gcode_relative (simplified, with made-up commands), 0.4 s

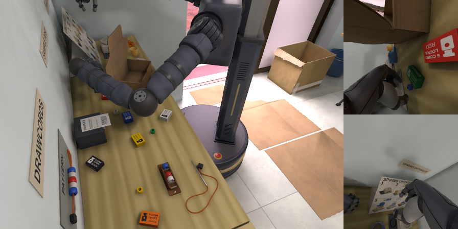R 588 86 300, 0 0 -100, 100 0 0, 21, tips 15 22 124, 15 72 125, 6 44 75, -10 40 66, -21 39 59. L 587 218 34, 64 -31 -71, 43 90 0, 21, tips 15 -22 124, 15 -72 126, 7 -44 74, -10 -40 66, -22 -39 59. Base. Camera 31 1020 628, 14 -72 -68, -98 -20 1

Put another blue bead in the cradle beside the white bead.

T1 G91 G1 X0.0 Y0.0 Z0.0 A0.0 B0.0 C0.0 S20.8
T2 G91 G1 X-0.3 Y-0.1 Z-4.6 A0.0 B0.0 C0.0 S17.0
T2 M100 (thumb) -0.2 -4.0 -0.8
T2 M100 (index) 0.1 5.7 0.0
